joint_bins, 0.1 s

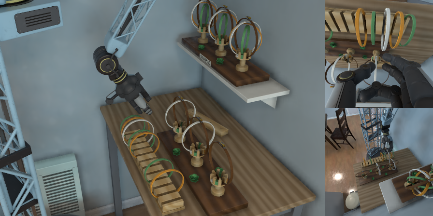R joints 33 76 1 137 -6 -65 -96, 440 -196 220, 50 -18 -84, 37 93 2, 17, tips 0 -21 176, 30 18 178, 0 19 178, -30 -25 119. Torso joints 946. Base. Camera -367 -1114 949, 60 61 -51, 71 -70 0

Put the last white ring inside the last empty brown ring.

126 131 129 130 135 131 125 27 128 128 128 128 128 128 128 128 128 128 128 128 128 128 128 128
